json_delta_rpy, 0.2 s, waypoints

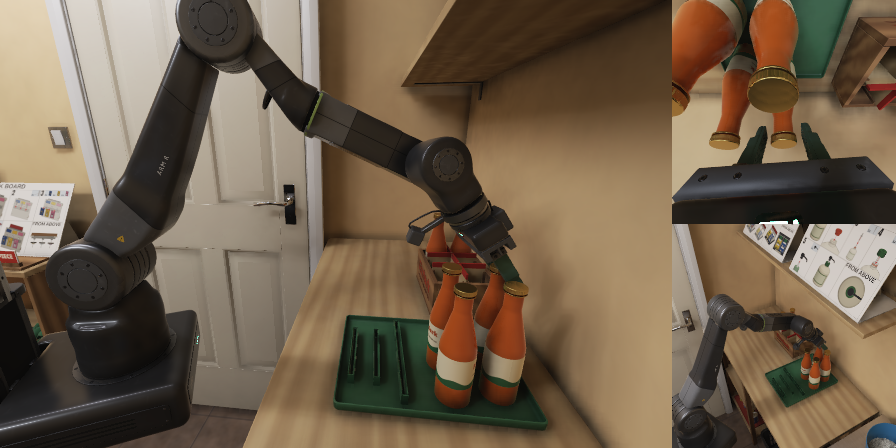R 695 -251 181, 54 -20 -82, 35 94 -1, 48. Base. Camera 281 -590 414, 31 90 -29, 94 -33 -1

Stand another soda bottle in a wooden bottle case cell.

{"arm": {"position": {"x": -0.3, "y": 0.0, "z": -4.5}}}
